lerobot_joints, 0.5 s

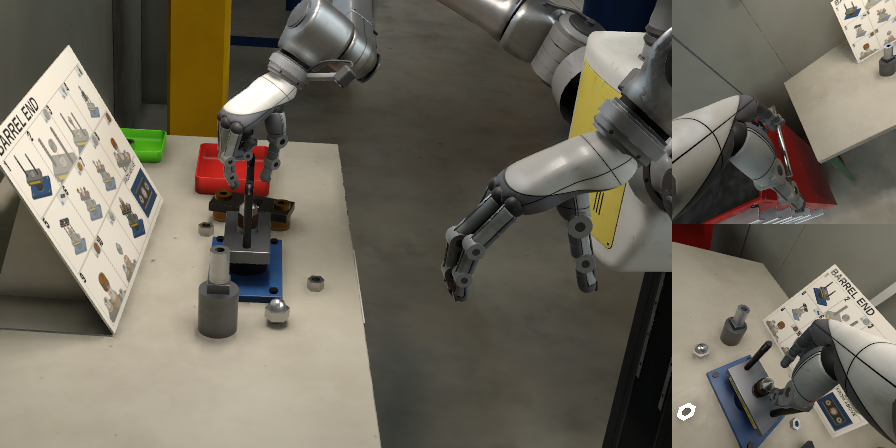R joints 103 55 -96 122 64 -54 76, 623 -38 159, 0 0 -100, 90 43 0, 21, tips 14 25 134, 17 77 136, 6 47 80, -11 44 71. L joints -8 88 54 123 95 -98 30, 417 531 319, 0 0 -100, -100 0 0, 104, tips 9 10 133, 25 -112 135, 7 -113 135, -11 -113 131. Torso joints 589. Base. Camera 725 1292 750, -16 -88 -44, -99 13 8
{"right_j1.pos": 103.5, "right_j2.pos": 55.5, "right_j3.pos": -95.6, "right_j4.pos": 121.8, "right_j5.pos": 64.0, "right_j6.pos": -54.1, "right_j7.pos": 75.7, "right_grip.pos": 20, "right_thumb_x.pos": 14.3, "right_thumb_y.pos": 24.6, "right_thumb_z.pos": 134.3, "right_index_x.pos": 16.5, "right_index_y.pos": 76.9, "right_index_z.pos": 135.8, "right_middle_x.pos": 6.4, "right_middle_y.pos": 46.7, "right_middle_z.pos": 80.3, "right_ring_x.pos": -10.7, "right_ring_y.pos": 43.8, "right_ring_z.pos": 71.1, "left_j1.pos": -7.5, "left_j2.pos": 87.5, "left_j3.pos": 54.1, "left_j4.pos": 122.8, "left_j5.pos": 95.1, "left_j6.pos": -98.4, "left_j7.pos": 29.7, "left_grip.pos": 100, "left_thumb_x.pos": 8.8, "left_thumb_y.pos": 9.9, "left_thumb_z.pos": 133.1, "left_index_x.pos": 24.9, "left_index_y.pos": -112.5, "left_index_z.pos": 134.8, "left_middle_x.pos": 6.5, "left_middle_y.pos": -112.6, "left_middle_z.pos": 135.3, "left_ring_x.pos": -11.4, "left_ring_y.pos": -113.3, "left_ring_z.pos": 131.3, "t1.pos": 589.0, "forward.pos": 0.0, "left.pos": 0.0, "turn_left.pos": 0.0}

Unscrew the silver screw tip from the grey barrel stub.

{"right_j1.pos": 101.1, "right_j2.pos": 54.7, "right_j3.pos": -96.2, "right_j4.pos": 121.8, "right_j5.pos": 60.7, "right_j6.pos": -53.9, "right_j7.pos": 77.1, "right_grip.pos": 1, "right_thumb_x.pos": 15.6, "right_thumb_y.pos": 33.9, "right_thumb_z.pos": 132.6, "right_index_x.pos": 17.4, "right_index_y.pos": 66.9, "right_index_z.pos": 133.8, "right_middle_x.pos": 6.5, "right_middle_y.pos": 47.3, "right_middle_z.pos": 78.9, "right_ring_x.pos": -10.4, "right_ring_y.pos": 43.4, "right_ring_z.pos": 70.4, "left_j1.pos": -7.5, "left_j2.pos": 87.6, "left_j3.pos": 54.0, "left_j4.pos": 122.8, "left_j5.pos": 95.1, "left_j6.pos": -98.4, "left_j7.pos": 29.8, "left_grip.pos": 100, "left_thumb_x.pos": 8.8, "left_thumb_y.pos": 9.9, "left_thumb_z.pos": 133.1, "left_index_x.pos": 24.9, "left_index_y.pos": -112.5, "left_index_z.pos": 134.8, "left_middle_x.pos": 6.5, "left_middle_y.pos": -112.6, "left_middle_z.pos": 135.3, "left_ring_x.pos": -11.4, "left_ring_y.pos": -113.3, "left_ring_z.pos": 131.3, "t1.pos": 588.9, "forward.pos": 0.1, "left.pos": -0.1, "turn_left.pos": 0.0}
